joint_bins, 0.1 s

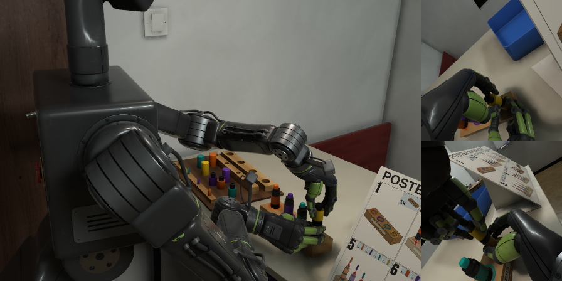R joints 36 -6 -78 71 138 102 -3, 528 28 822, 95 12 -27, 12 -99 0, 17, tips 14 30 124, 23 62 125, 6 62 125, -10 43 56, -22 42 51. L joints 62 16 -70 95 26 -96 77, 532 29 868, 1 0 -100, -98 -21 -1, 17, tips 15 -30 124, 24 -62 126, 6 -63 125, -10 -40 61, -21 -40 55. Torso joints 392. Base. Camera -63 -747 1405, 35 87 -36, 93 -37 2

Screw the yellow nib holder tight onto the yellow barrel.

128 128 128 128 128 128 128 6 128 128 128 128 128 128 128 128 128 128 128 128 128 128 128 128 128 128 128 128 128 128 6 128 127 128 128 128 128 128 128 128 128 128 128 128 128 127 128 128 128 128
